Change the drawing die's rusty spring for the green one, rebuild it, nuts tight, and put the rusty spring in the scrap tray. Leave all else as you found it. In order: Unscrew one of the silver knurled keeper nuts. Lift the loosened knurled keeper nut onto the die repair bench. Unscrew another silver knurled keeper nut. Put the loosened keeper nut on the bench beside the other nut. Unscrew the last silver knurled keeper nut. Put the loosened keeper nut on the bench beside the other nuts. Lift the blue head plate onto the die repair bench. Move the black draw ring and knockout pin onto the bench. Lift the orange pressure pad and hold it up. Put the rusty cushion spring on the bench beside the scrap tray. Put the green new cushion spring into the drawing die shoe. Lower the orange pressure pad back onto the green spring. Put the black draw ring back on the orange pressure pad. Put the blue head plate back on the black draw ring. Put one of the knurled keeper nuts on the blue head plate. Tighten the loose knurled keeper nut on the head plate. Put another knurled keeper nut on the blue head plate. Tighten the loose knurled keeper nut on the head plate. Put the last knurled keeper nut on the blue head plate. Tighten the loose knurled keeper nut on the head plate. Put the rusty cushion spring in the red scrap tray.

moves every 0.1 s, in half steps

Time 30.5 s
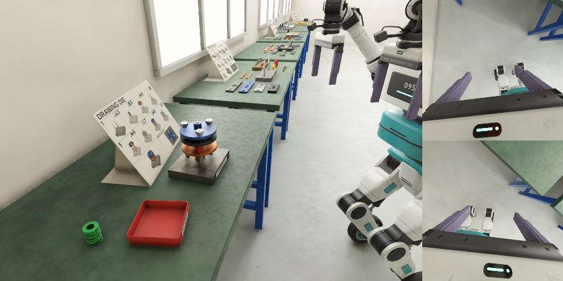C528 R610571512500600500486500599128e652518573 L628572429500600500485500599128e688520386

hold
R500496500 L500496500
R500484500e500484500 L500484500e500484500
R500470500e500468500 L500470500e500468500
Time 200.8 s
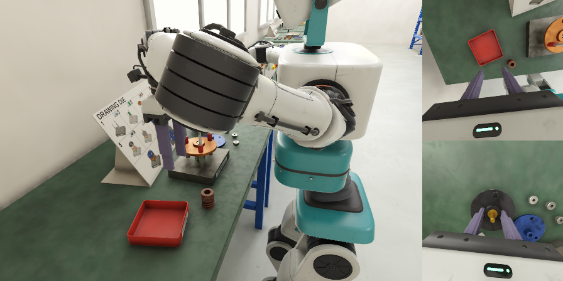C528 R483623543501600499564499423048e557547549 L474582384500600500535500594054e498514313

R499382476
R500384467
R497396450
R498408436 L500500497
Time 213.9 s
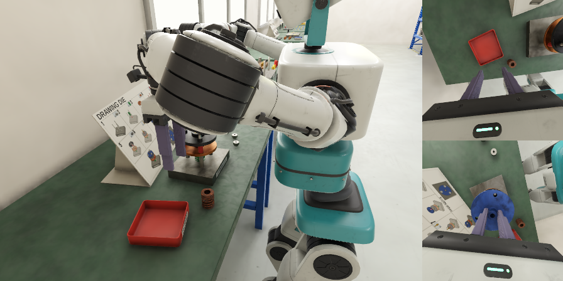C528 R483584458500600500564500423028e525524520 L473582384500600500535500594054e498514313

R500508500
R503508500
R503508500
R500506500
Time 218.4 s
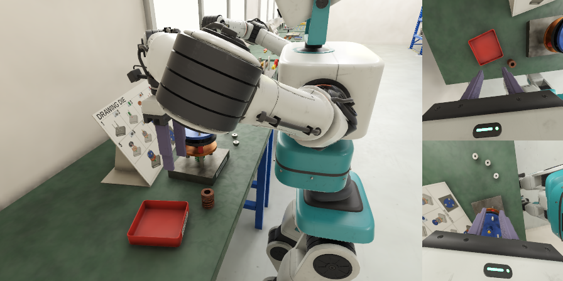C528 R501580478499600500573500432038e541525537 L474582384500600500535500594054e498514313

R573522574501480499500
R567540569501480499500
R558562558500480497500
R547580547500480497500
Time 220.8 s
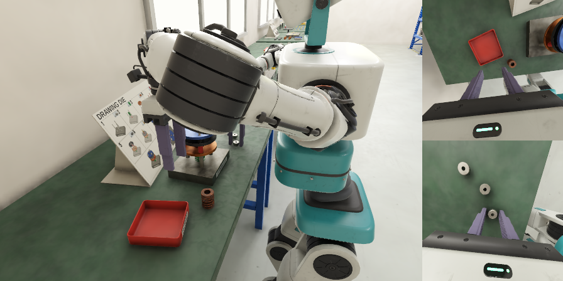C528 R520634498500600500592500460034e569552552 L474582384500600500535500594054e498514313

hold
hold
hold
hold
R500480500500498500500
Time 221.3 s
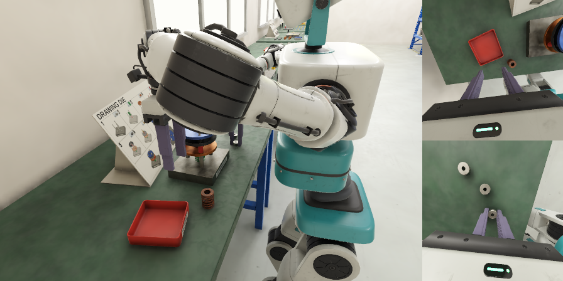C528 R520634498500600500592500460024e569552552 L474582384500600500535500594054e498514313

R500458500500494500500e506480503
R500430497500478500500e503468503
R497408494500454500500
R492396488500426500500
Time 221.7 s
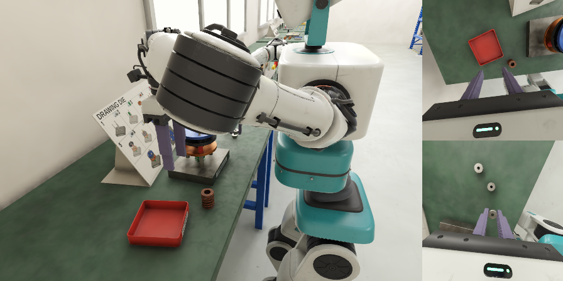C528 R520617497499600500599501484024e571546553 L474582384500600500535500594054e498514313

R488394481501406499500
R480396472501396499500
R473402462500394497500e441454481
R463412447500394497500
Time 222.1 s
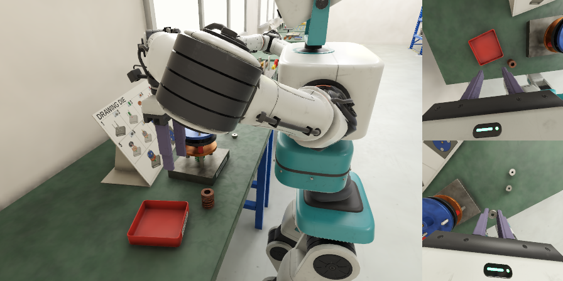C528 R516597491500600500587500550024e562538550 L474582384500600500535500594054e498514313

R454424433500394500500
R446446422500394500500
R440464416500394500500e400480440
R439482412500394500500e405484431
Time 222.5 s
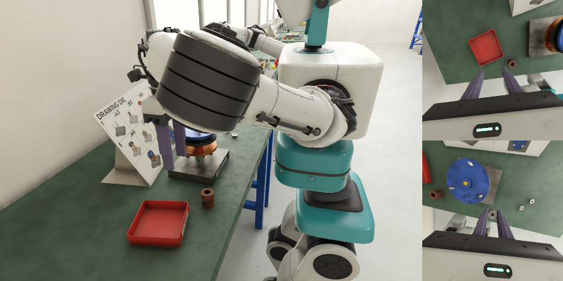C528 R503584472501600500514499599024e541531539 L474582384500600500535500594054e498514313

R436492409499396501500
R436500409499400501500
R439502412497410503500
R447502423498438504500
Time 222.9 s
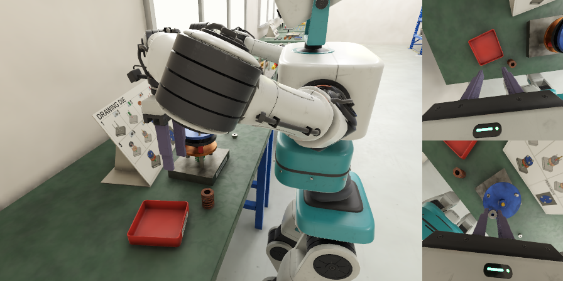C528 R490584453501600500446500584024e523531521 L474582384500600500535500594054e498514313

R458500441500468503500
R471500464499486501500
R484502483
R493500493
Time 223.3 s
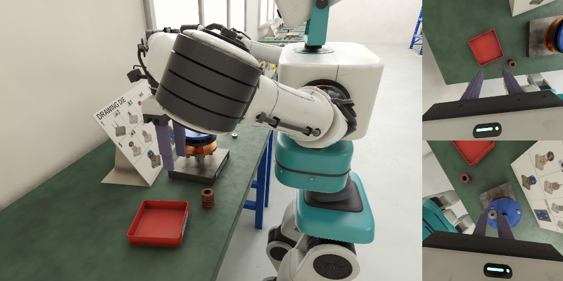C528 R485584446500600500438500578024e517532512 L474582384500600500535500594054e498514313

R499500499
hold
hold
R500508500
R500516500
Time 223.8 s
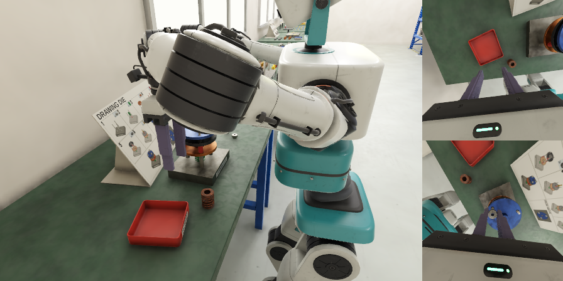C528 R485584445500600500438500579024e517532512 L474582384500600500535500594054e498514313

R500518500
R500516500
R500514500
R500514500
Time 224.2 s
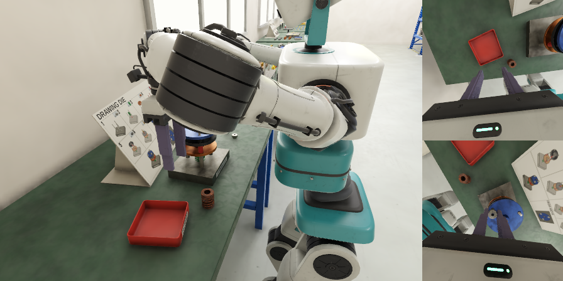C528 R485588445500600500438500579024e517534512 L474582384500600500535500594054e498514313

R500516500e500500500
R500514500
R500506500
R500502500
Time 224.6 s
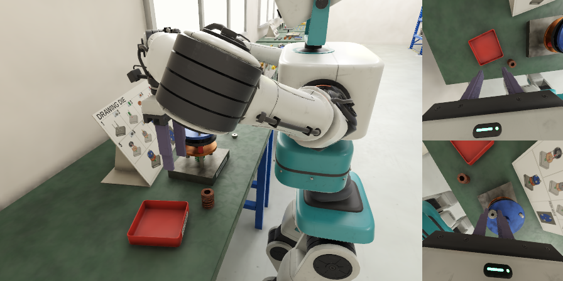C528 R485591445500600500438500579024e517534513 L474582384500600500535500594054e498514313

hold
hold
R500506500
R500510500
R500510500
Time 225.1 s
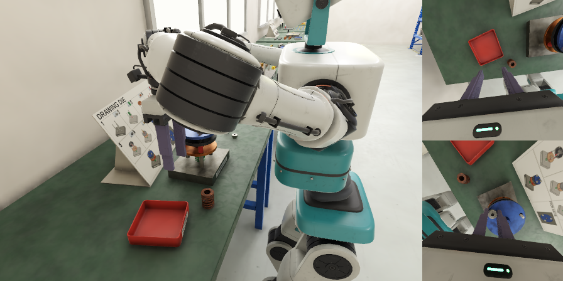C528 R485592445500600500438500579024e517535513 L474582384500600500535500594054e498514313

R500508500501508501500
R500504500501550501500
R500502500500592500500
R500502500500612500500
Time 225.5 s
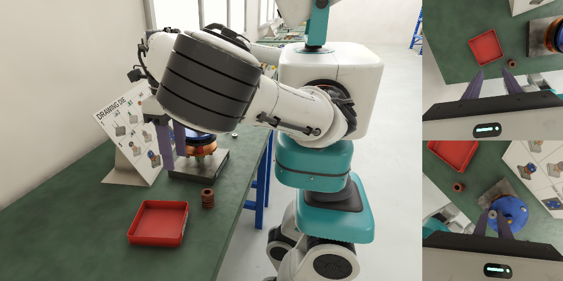C528 R485593445500600500470500595024e517534513 L474582384500600500535500594054e498514313

R500502500500616500500
R500502500500616500500
R500502500500616500500e506482503
R500502500500616500500
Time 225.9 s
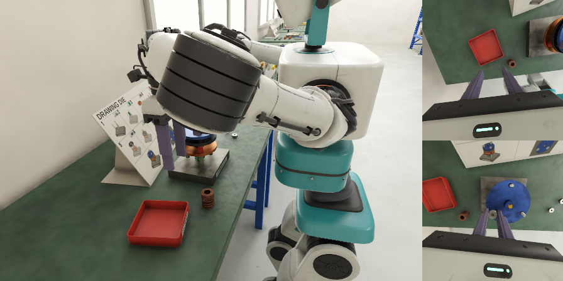C528 R485593445500600500554500584024e517531513 L474582384500600500535500594054e498514313

R500504500500616500500
R500504500500616500500
R500504500500616500500e506480500
R500504500500616500500
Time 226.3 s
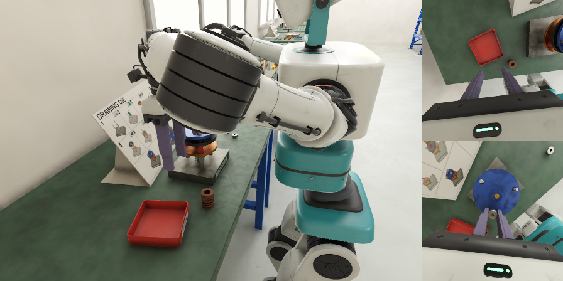C528 R485593445500600500599500512024e518528513 L474582384500600500535500594054e498514313

R500504500500618500500
R500504500500616500500
R500504500500616500500
R500504500500616500500e507476496
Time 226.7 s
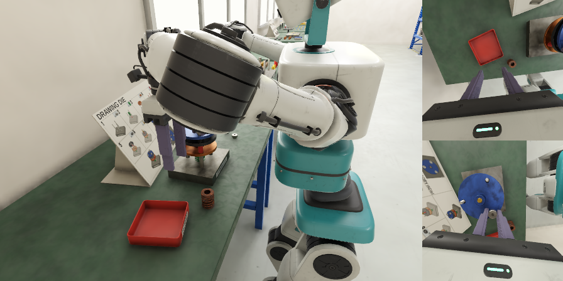C528 R485593445500600500572500430024e519524512 L474582384500600500535500594054e498514313

R500504500500616500500
R500504500500616500500
R500504500500616500500
R500504500500616500500
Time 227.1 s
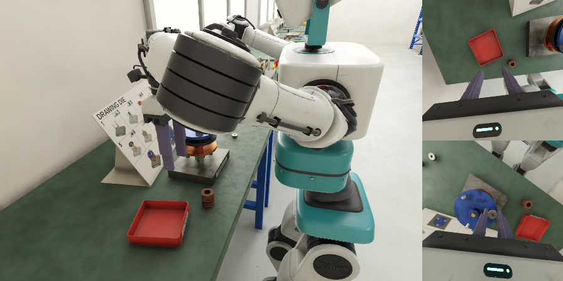C528 R485593445500600500492500400024e521519511 L474582384500600500535500594054e498514313

R500504500500616500500
R500504500500616500500e510470490
R500504500500616500500
R500504500500616500500
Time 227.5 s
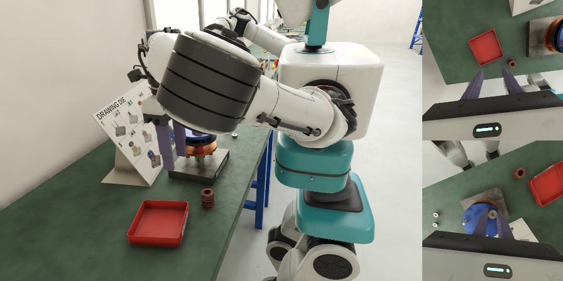C528 R485593445500600500418500443024e523513509 L474582384500600500535500594054e498514313

R500504500500608500510
R500504500500568500509
R500504500500524500500
hold
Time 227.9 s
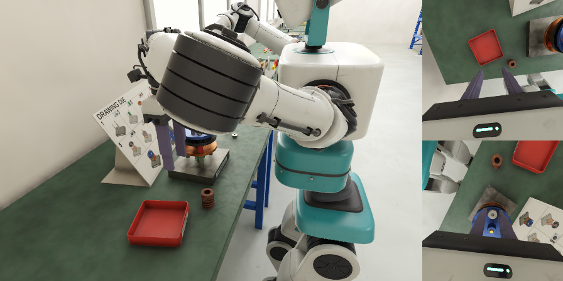C528 R485593445500600500400500492033e524509508 L474582384500600500535500594054e498514313

R500500500500490500500
R500498500500450500500
R500498500500408500500
R499500501500388500500
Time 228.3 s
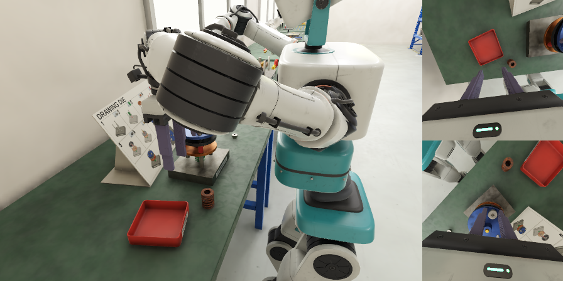C528 R485593445500600500410500456033e523512509 L474582384500600500535500594054e498514313

R500500500500384500500
R500500500500384500500
R500500500500384500500e494520508
R499500499499384501500
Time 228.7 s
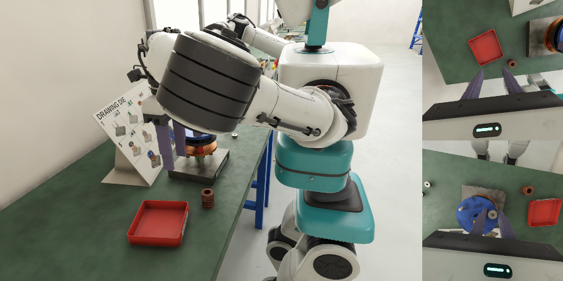C528 R485593446500600500476500403033e521518511 L474582384500600500535500594054e498514313

R500500500499384501500
R500500500500384500500
R500500500500384500500
R500500500500386500500
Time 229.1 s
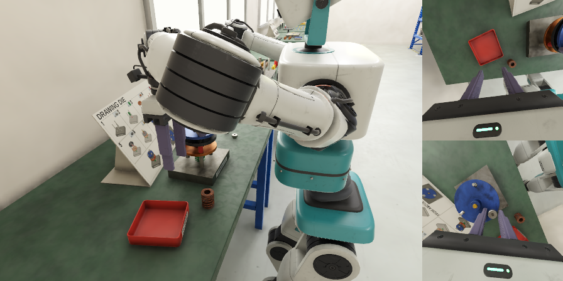C528 R485593445500600500560500420033e519523512 L474582384500600500535500594054e498514313

R500500500500386500500e497514503
R500500500501384501500
R500500500500384500500
R500500500500384500500
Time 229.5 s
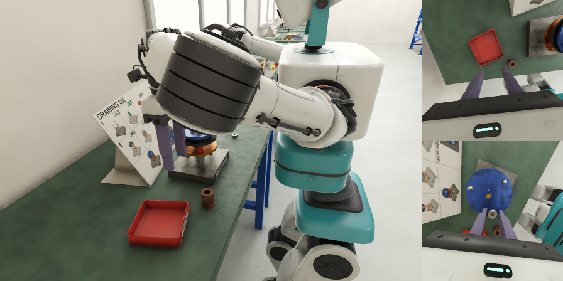C528 R485593445500600500600500495033e518527513 L474582384500600500535500594054e498514313

R499500501500384500500
R500500500500384500500
R500500500500384500500e497510500
R500502500500384500500
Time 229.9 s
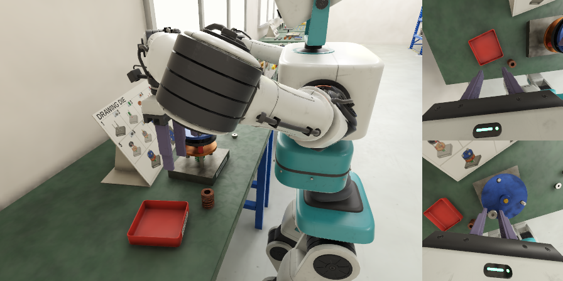C528 R485593446500600500575500566033e518531513 L474582384500600500535500594054e498514313

R500500500500384500500
R500500500501384501500
R500500500501384501500
R501500499500384500500
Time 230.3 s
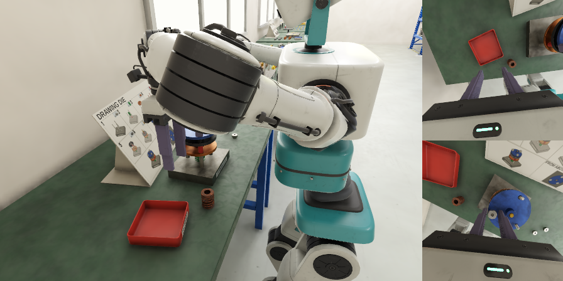C528 R485593446499600500497500600033e517535513 L474582384500600500535500594054e498514313

R500500500500392500467
R500500500501432501500
R500500500503476500500
R500500500501496499500
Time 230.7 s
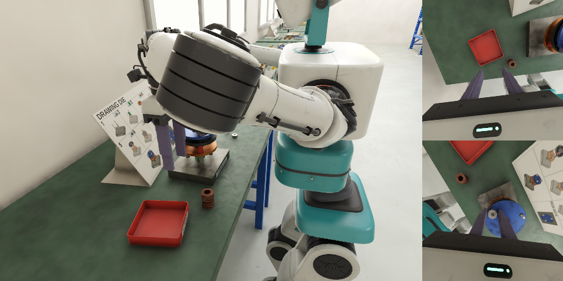C528 R485593446500600500438499579033e516536513 L474582384500600500535500594054e498514313

hold
hold
hold
hold
R500500500499548501500e504490504
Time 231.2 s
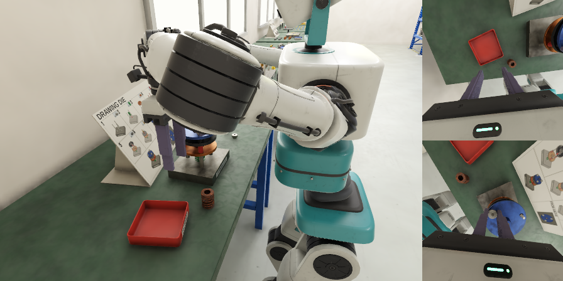C528 R485593445500600500442500581025e516536513 L474582384500600500535500594054e498514313

R500500500499598501500
R500500500500616500500
R500500500499616499500
R500500500500616500500
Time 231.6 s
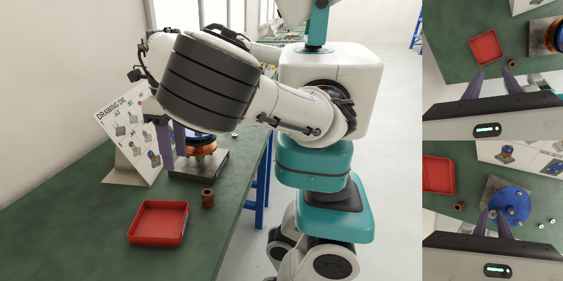C528 R485593445500600500514500599025e517534513 L474582384500600500535500594054e498514313

R500500500500616500500e504480499
R500500500500616500500
R500500500500616500500
R500500500499616501500
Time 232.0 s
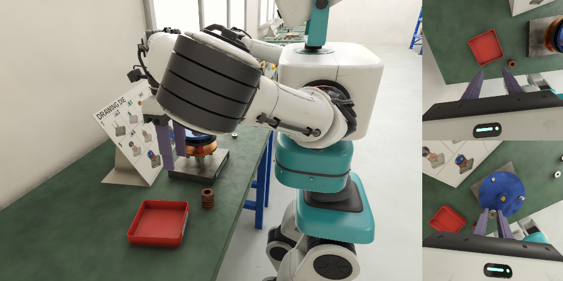C528 R485593445500600500590500543025e518530513 L474582384500600500535500594054e498514313

R500500500500616500500
R500500500500616500500e506480500
R500500500499616501500
R500500500500616500500
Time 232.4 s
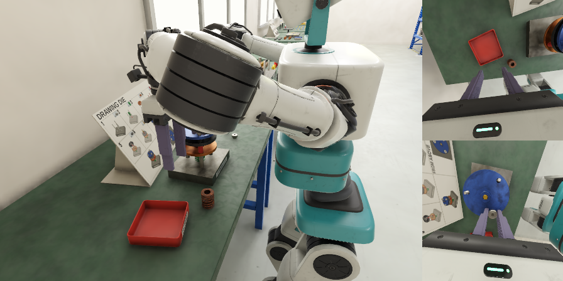C528 R485593445500600500595500468025e519526513 L474582384500600500535500594054e498514313

R500500500500616500500
R500500500500616500500e507474496
R500500500500616500500
R500500500500616500500
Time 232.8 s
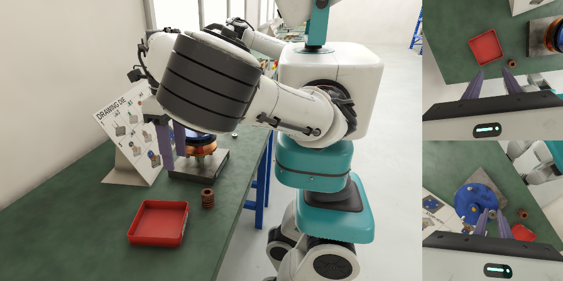C528 R485593445500600500525500403025e520521512 L474582384500600500535500594054e498514313

R500500500500616500500
R500500500500616500500
R500500500500616500500
R500500500500616500500
